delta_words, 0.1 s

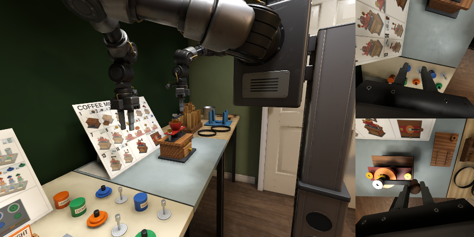R 20 131 943, 0 100 1, 19 0 98, 28. L -210 152 633, 0 100 0, 90 0 -44, 34. Base. Camera 1227, -1 19 98, 100 4 0

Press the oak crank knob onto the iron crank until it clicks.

R down 1 near 1 tipaway 0 close 27 L right 0 B500500500
